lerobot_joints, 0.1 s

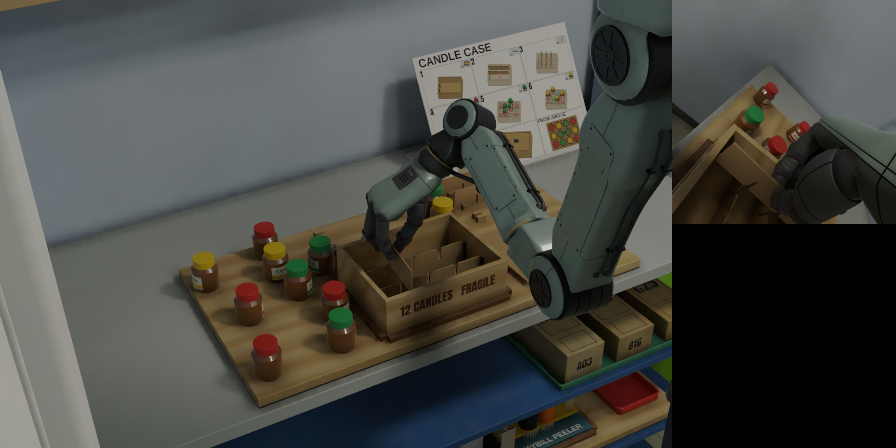R joints 23 10 105 41 -102 -81, 547 -49 959, 18 -2 -98, 36 93 5, 0, tips 19 48 148, 30 65 150, 7 65 149, -13 51 68. Torso joints 754. Base. Camera -394 895 1860, 64 -55 -54, -68 -74 -5
{"j1.pos": 22.6, "j2.pos": 9.7, "j3.pos": 104.9, "j4.pos": 40.9, "j5.pos": -101.6, "j6.pos": -81.2, "grip.pos": 0, "thumb_x.pos": 19.2, "thumb_y.pos": 47.8, "thumb_z.pos": 147.9, "index_x.pos": 30.3, "index_y.pos": 64.9, "index_z.pos": 149.6, "middle_x.pos": 7.4, "middle_y.pos": 64.7, "middle_z.pos": 149.2, "ring_x.pos": -13.4, "ring_y.pos": 51.4, "ring_z.pos": 67.6, "t1.pos": 754.3, "forward.pos": 0.0, "left.pos": 0.0, "turn_left.pos": 0.0}

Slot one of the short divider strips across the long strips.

{"j1.pos": 22.7, "j2.pos": 11.0, "j3.pos": 101.7, "j4.pos": 41.8, "j5.pos": -103.3, "j6.pos": -86.2, "grip.pos": 0, "thumb_x.pos": 20.4, "thumb_y.pos": 61.9, "thumb_z.pos": 142.9, "index_x.pos": 28.7, "index_y.pos": 57.1, "index_z.pos": 146.6, "middle_x.pos": 7.0, "middle_y.pos": 57.1, "middle_z.pos": 145.5, "ring_x.pos": -13.4, "ring_y.pos": 51.0, "ring_z.pos": 67.8, "t1.pos": 754.3, "forward.pos": 0.1, "left.pos": 0.0, "turn_left.pos": 0.0}
